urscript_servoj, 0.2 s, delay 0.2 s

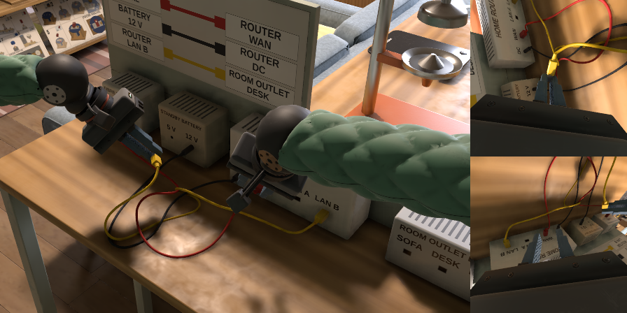R joints 121 36 -115 123 87 -41 75, 675 29 137, 33 48 -82, -34 86 37, 30. L joints 88 74 -84 129 86 -51 109, 669 257 100, 44 -51 -74, -62 42 -66, 7. Torso joints 504. Base. Camera 89 -380 721, 64 49 -60, 62 -79 1
servoj([2.1087, 0.6329, -2.0157, 2.1530, 1.5162, -0.7090, 1.3101]) # right
rq_move(185) # right
servoj([1.5296, 1.2870, -1.4690, 2.2565, 1.4974, -0.8878, 1.9085]) # left
rq_move(239) # left
set_torso([0.504])
set_base([0.000, 0.000, 0.0000])

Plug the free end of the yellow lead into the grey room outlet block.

servoj([2.0394, 0.6156, -1.9703, 2.1547, 1.5682, -0.5912, 1.2258]) # right
servoj([1.4369, 1.1561, -1.4565, 2.2657, 1.3911, -0.5995, 1.7538]) # left
rq_move(255) # left
set_torso([0.507])
set_base([0.000, 0.000, 0.0002])
